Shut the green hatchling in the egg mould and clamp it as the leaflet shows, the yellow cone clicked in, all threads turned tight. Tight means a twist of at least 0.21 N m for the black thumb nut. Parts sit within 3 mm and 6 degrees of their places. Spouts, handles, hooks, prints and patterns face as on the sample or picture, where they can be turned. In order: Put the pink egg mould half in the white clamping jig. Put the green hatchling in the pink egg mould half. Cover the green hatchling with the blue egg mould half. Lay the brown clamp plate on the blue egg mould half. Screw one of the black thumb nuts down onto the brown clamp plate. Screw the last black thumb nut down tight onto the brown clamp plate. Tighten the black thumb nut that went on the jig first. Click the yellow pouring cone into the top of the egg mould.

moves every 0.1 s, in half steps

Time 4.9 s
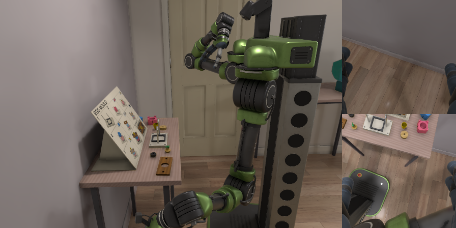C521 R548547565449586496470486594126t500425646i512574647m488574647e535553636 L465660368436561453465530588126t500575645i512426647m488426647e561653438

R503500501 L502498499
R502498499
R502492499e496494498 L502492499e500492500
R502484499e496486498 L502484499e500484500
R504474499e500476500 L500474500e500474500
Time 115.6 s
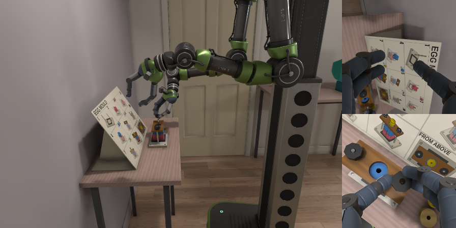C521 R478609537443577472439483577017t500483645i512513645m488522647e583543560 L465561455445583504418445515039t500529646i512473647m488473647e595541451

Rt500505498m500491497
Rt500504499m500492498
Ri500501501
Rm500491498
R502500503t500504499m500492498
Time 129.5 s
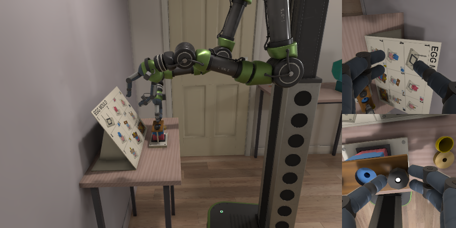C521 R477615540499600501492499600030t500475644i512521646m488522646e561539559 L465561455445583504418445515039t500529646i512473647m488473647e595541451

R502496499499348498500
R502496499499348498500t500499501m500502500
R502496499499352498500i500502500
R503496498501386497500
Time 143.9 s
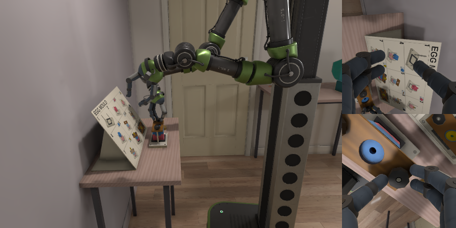C521 R477615539500600500427500568029t500477645i512523646m488522647e547533557 L465561455445583504418445515039t500529646i512473647m488473647e596541451

R501500502500510500500t500505500i500496500m500494500
R501498502501548502500t500499500i500496500
R501500502501594502500t500502499i500499500m500498499
R503500501500628500500t500512496i500493498m500492497
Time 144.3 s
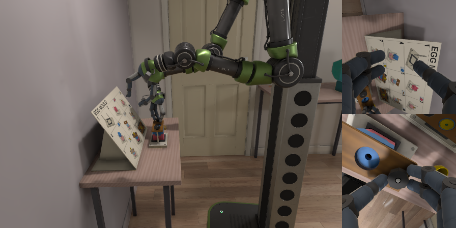C521 R477615540500600501450499587024t500477645i512519646m488517646e550535558 L465561455445583505418445515039t500529646i512473647m488473647e596541451

R503498501498644501500t500521491i500487495m500486494
R503498501498650501500t500529486i500481492m500480491
R501496502498652501500t500528486i500481492
R501496502498652501500t500528487i500480492m500480492
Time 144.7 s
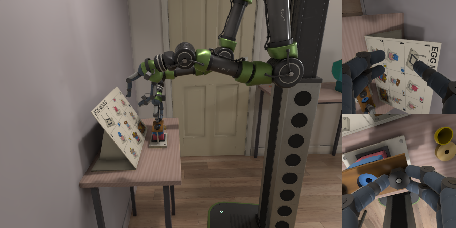C521 R477615539501600501529499596019t500480644i512517645m488515645e565540559 L465561454445583505418445515039t500529646i512473647m488473647e595541451

R501496502499650503500t500528486m500480491
R501496502499640503500
R504496502501630504500t500528487
R501494502499606506500t500516494i500489496m500489496
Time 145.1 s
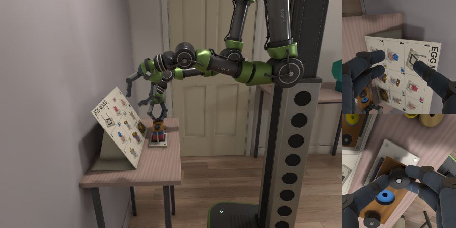C521 R477615539502600501588498548019t500480644i512517645m488515645e576542558 L465561454445583505418445515039t500529646i512473647m488473647e595541451

R501492502501568504500t500502500i500499500m500499500
R501492502499518503500t500499500i500501500m500501500
R502494503501464502500t500498500i500502500m500502500
R501496502501422502500t500497499i500503499m500503499
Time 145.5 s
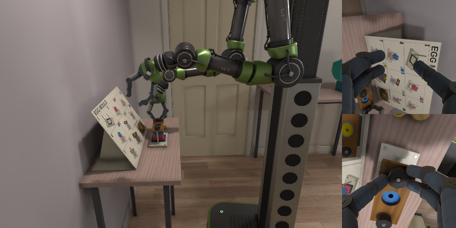C521 R477615540500600500592499540025t500476645i512519646m488518646e578543558 L465561455445583505418445515039t500529646i512473647m488473647e595541451

R501498502500388500500i500503499
R500498500500368500500i500503500m500503500
R499498498498356501500t500499500m500502500
R499498498497350502500m500501500
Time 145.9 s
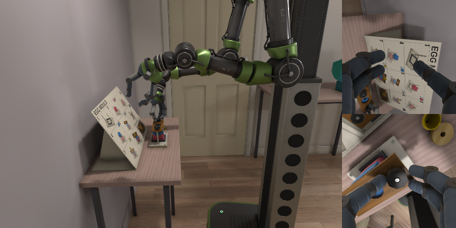C521 R478615540501600502543498590030t500474644i512522645m488520645e571542559 L465561455445583504418445515039t500529646i512473647m488473647e595541451

R499496498497348502500
R499496498497348499500t500501501i500502501m500504501
R500496500499348498500t500500501i500503501
R502496499499348498500i500499501m500500501
